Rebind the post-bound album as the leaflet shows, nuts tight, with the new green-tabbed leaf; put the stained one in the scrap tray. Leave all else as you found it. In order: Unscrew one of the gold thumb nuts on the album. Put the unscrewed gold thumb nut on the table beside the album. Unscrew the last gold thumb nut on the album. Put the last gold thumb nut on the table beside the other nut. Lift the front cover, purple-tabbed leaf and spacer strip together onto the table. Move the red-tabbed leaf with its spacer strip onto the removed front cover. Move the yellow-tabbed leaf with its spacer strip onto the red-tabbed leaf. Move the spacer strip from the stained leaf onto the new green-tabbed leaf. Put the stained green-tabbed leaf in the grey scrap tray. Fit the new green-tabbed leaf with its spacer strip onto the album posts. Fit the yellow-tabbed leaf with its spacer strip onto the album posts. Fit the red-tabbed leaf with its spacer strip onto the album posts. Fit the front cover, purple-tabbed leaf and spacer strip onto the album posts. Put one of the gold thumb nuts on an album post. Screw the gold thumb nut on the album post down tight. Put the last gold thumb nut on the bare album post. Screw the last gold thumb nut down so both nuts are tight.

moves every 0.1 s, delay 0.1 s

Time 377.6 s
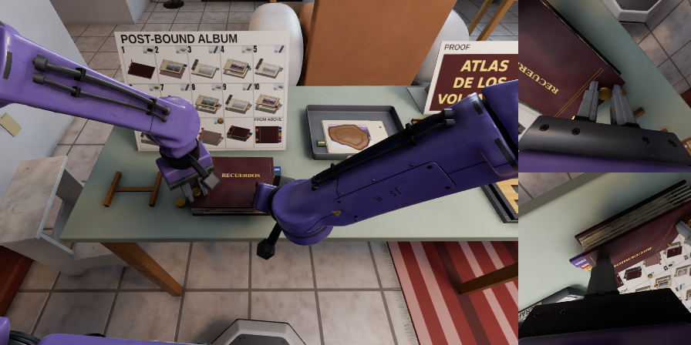C553 R501623328478576561405468505000e566518281 L461624329500600500411500455023e433509278 E504553

L500501501499578500500e454519515
L500501501500578500500
L500501501500578500500
L500501501500579499500
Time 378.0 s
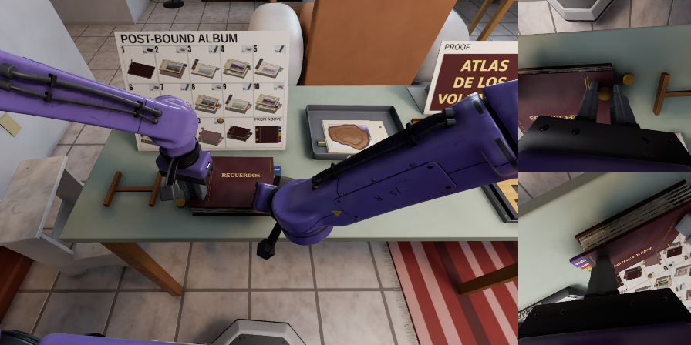C553 R501623328478576561405468505000e567518281 L461624329500600500406500534023e420514282 E504553

L500501500499579499500e459529514
L501501500499578499500
L501501500499578500500
L501501500500578499500e467532511
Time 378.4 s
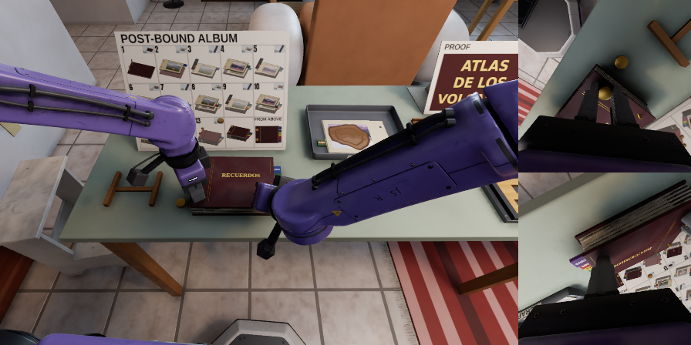C553 R501623328478576561405468505000e567518281 L461624329500600500460500592023e408521286 E504553

L501501500500578499500
L501501500500578499500e472533509
L501501500500578499500
L501501500499579500500
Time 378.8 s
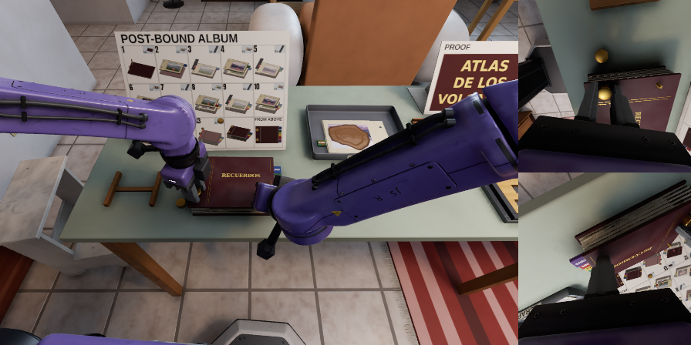C553 R501623328478576561405468505000e567518281 L461624329500600500539500592023e399530289 E504553

L501501500499579500500e481530507
L501501500499579500500
L500501500499578500500
L500500500499578499500
